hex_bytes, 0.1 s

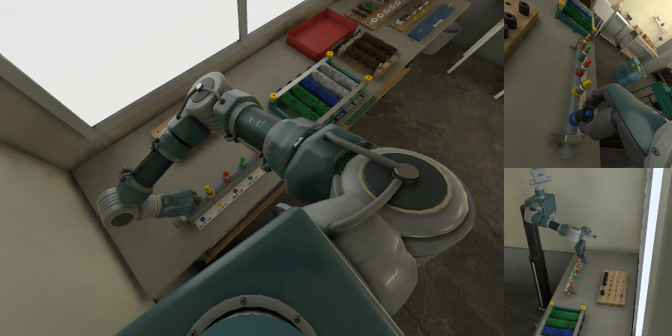R -211 641 152, 0 100 -1, 92 0 39, 25, tips 15 28 124, 24 69 126, 6 67 125, -10 40 63, -21 39 57. Base. Head -34 66. Camera 753, 0 91 41, 100 0 0

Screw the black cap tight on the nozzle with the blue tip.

8008008008068009FAE4B8008008008008008008008008008008008008038007F2800800800800800
